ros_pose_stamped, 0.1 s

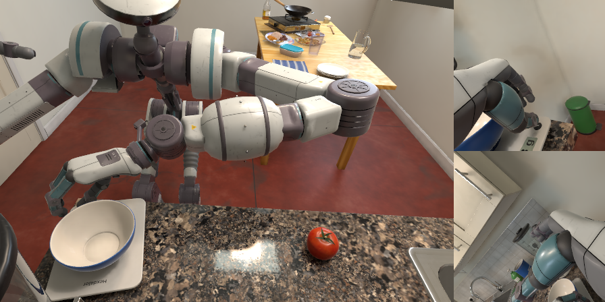R 607 -133 1268, 28 96 -8, 96 -27 11, 119, tips 21 -14 152, 30 130 154, 6 130 155. L 642 -67 969, 25 -52 -82, -59 59 -55, 24, tips 21 -35 154, 30 -80 155, 6 -80 155. Camera 1022 256 1453, -77 1 -63, -3 100 5
right_pose: {position: {x: 0.6069, y: -0.1332, z: 1.2681}, orientation: {x: -0.563, y: -0.473, z: -0.565, w: 0.374}}
right_gripper: {position: 0.1190}
right_thumb: {thumb_x: 0.0213, thumb_y: -0.0136, thumb_z: 0.1519}
right_index: {index_x: 0.0299, index_y: 0.1296, index_z: 0.1536}
right_middle: {middle_x: 0.0057, middle_y: 0.1302, middle_z: 0.1545}
left_pose: {position: {x: 0.6421, y: -0.0668, z: 0.9693}, orientation: {x: -0.340, y: 0.891, z: -0.301, w: 0.025}}
left_gripper: {position: 0.0244}
left_thumb: {thumb_x: 0.0213, thumb_y: -0.0354, thumb_z: 0.1537}
left_index: {index_x: 0.0302, index_y: -0.0802, index_z: 0.1546}
left_middle: {middle_x: 0.0063, middle_y: -0.0802, middle_z: 0.1549}

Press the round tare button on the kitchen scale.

right_pose: {position: {x: 0.6070, y: -0.1333, z: 1.2680}, orientation: {x: -0.563, y: -0.473, z: -0.565, w: 0.374}}
right_thumb: {thumb_x: 0.0212, thumb_y: -0.0135, thumb_z: 0.1519}
left_pose: {position: {x: 0.6415, y: -0.0681, z: 0.9631}, orientation: {x: -0.339, y: 0.891, z: -0.301, w: 0.025}}
left_gripper: {position: 0.0246}
left_thumb: {thumb_x: 0.0215, thumb_y: -0.0353, thumb_z: 0.1537}
left_index: {index_x: 0.0304, index_y: -0.0804, index_z: 0.1546}
left_middle: {middle_x: 0.0063, middle_y: -0.0804, middle_z: 0.1549}
